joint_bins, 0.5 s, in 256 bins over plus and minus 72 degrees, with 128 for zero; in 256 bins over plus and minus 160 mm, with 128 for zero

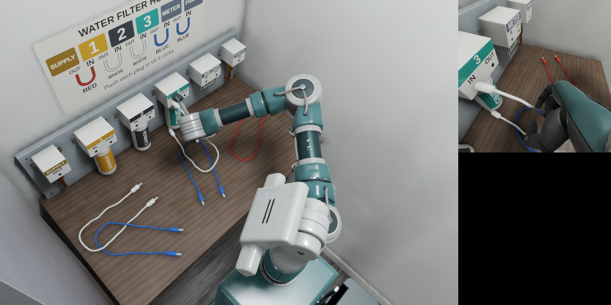R joints 112 45 -124 107 -113 85 -11, 582 -241 930, 47 12 -88, -8 -98 -17, 14, tips 17 27 106, 17 67 108, 6 44 72, -10 41 63, -22 40 55. Torso joints 642. Base. Camera 29 258 1916, 34 -45 -83, -71 -70 9

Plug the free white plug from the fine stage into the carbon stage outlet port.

109 111 126 121 138 142 151 37 128 128 128 128 128 128 128 128 129 128 128 129 129 128 130 128 128 128 128
